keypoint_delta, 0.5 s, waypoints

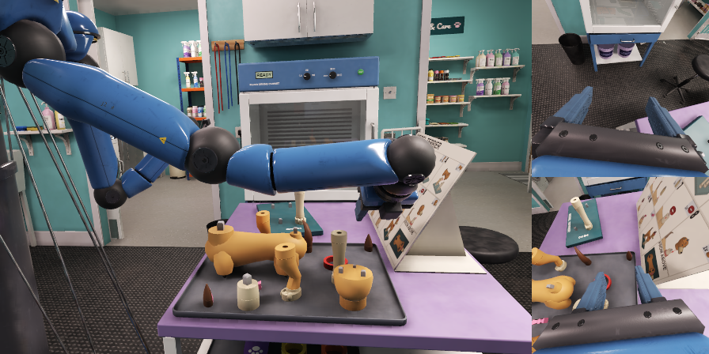R 218 250 737, -2 64 76, 100 0 2, 51. L -185 234 1370, 36 65 68, 88 0 -47, 94. Base. Camera 393, -1 22 98, 100 4 0

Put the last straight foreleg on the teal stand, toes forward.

R406495451538498512536498484 L500500500500501500500501500 B500500500
